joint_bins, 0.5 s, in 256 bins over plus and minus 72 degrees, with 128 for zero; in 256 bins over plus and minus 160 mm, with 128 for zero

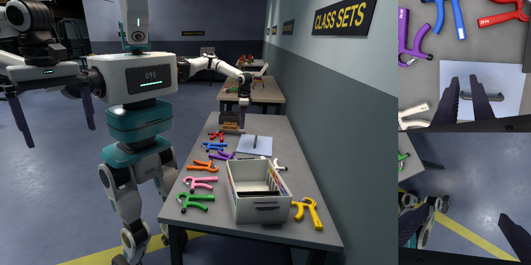R joints 15 117 11 121 -54 97 -147, 291 -369 386, 0 0 -100, 0 -100 0, 128. L joints 81 110 -95 122 -94 77 50, 255 498 139, 0 0 -100, -61 79 0, 20. Torso joints 388. Base. Camera 889 -494 606, -64 65 -40, 72 70 -1

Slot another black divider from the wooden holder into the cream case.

128 128 128 128 128 128 128 255 128 156 122 107 136 122 74 40 128 128 128 128
